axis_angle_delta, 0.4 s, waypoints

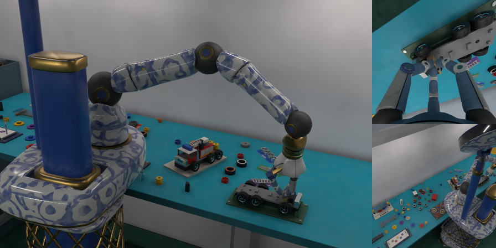R 117 -577 74, 19 6 -98, 86 47 19, 1, tips 0 -8 145, 10 6 146, -7 2 144. Base. Camera -1038 -637 757, 88 29 -39, 33 -95 2

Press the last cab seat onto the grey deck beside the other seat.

position: -0.1 0.0 -1.0; rotation: 0.38 0.64 -0.67 0.1; gripper: 1.8; thumb: 0.0 2.0 -1.3; index: -2.7 -1.8 -2.3; middle: 2.6 -1.0 -2.0
base: 0.0 0.0 0.0
